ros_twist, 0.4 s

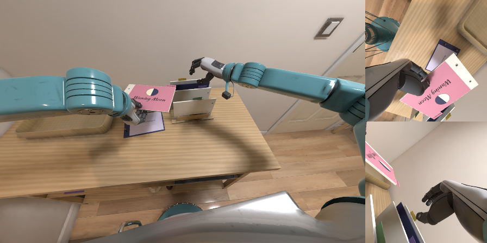R 614 -170 248, 56 36 -75, 54 53 66, 31, tips 15 24 124, 21 70 126, 4 70 126. L 491 69 242, 88 -33 -34, 33 -8 94, 0, tips 18 -56 116, 21 -67 127, 4 -69 125. Base. Head -11 52. Camera 145 -15 547, 61 -12 -79, -20 -98 0

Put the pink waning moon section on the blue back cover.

right_twist: {linear: {x: 0.138, y: 0.004, z: -0.020}, angular: {x: -0.30, y: 0.47, z: -1.01}}
right_gripper: {position: 0.032}
right_thumb: {thumb_x: 0.000, thumb_y: 0.000, thumb_z: 0.000}
right_index: {index_x: 0.000, index_y: 0.000, index_z: 0.000}
right_middle: {middle_x: 0.000, middle_y: 0.000, middle_z: 0.000}
left_twist: {linear: {x: 0.073, y: 0.062, z: -0.041}, angular: {x: 0.08, y: 0.01, z: 0.65}}
left_gripper: {position: 0.000}
left_thumb: {thumb_x: 0.000, thumb_y: 0.000, thumb_z: 0.000}
left_index: {index_x: 0.000, index_y: 0.000, index_z: 0.000}
left_middle: {middle_x: 0.000, middle_y: 0.000, middle_z: 0.000}
cmd_vel: {linear: {x: 0.000, y: 0.000}, angular: {z: 0.000}}
head: {pan: 0.00, tilt: 0.00}
